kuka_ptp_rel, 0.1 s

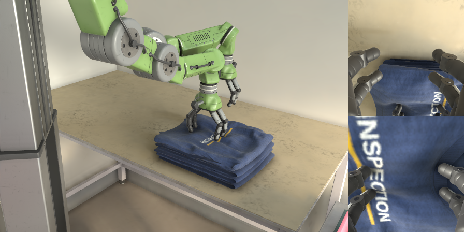R joints -48 22 29 33 148 102 61, 427 189 79, 0 0 -100, -71 70 0, 88, tips 19 -53 144, 18 50 146, -18 57 144, -18 -53 145. L joints 19 2 47 49 138 121 -105, 524 346 135, 0 0 -100, 71 -71 0, 69, tips 18 43 147, 18 -43 147, -18 -43 147, -18 42 146. Torso joints 844. Base. Camera 141 -929 631, 14 91 -40, 99 -14 2

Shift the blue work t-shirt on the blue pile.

R: PTP_REL {A1 0.04, A2 0.01, A3 -0.07, A4 -0.02, A5 0.04, A6 -0.10, A7 0.01}
R: GRIP(33.4)
R: SET_thumb({thumb_x 0.0, thumb_y 11.3, thumb_z -1.5})
R: SET_index({index_x 0.0, index_y -14.7, index_z -3.6})
R: SET_middle({middle_x 0.0, middle_y -16.7, middle_z -3.8})
R: SET_ring({ring_x 0.0, ring_y 16.1, ring_z -3.6})
